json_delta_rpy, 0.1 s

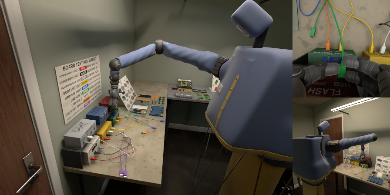R 832 -362 157, 1 0 -100, 9 100 0, 6, tips 0 -14 159, 15 12 161, -15 17 160. Base. Camera 532 771 739, 4 -92 -38, -100 -6 5

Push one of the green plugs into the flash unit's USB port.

{"arm": {"position": {"x": 1.9, "y": 0.2, "z": 0.0}, "rotation": {"roll": 0.2, "pitch": -0.3, "yaw": 0.1}, "grip": 0.00}}
